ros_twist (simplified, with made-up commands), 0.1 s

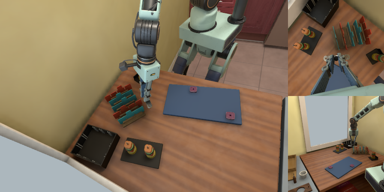R 568 58 148, 21 -8 -97, -32 -95 1, 15. Base. Camera 794 404 689, -32 -51 -80, -67 72 -19

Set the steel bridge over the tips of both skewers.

twist: {linear: {x: 0.095, y: 0.059, z: 0.015}, angular: {x: 0.01, y: -0.03, z: 0.66}}
gripper: {position: 0.010}
cmd_vel: {linear: {x: 0.000, y: 0.000}, angular: {z: 0.00}}
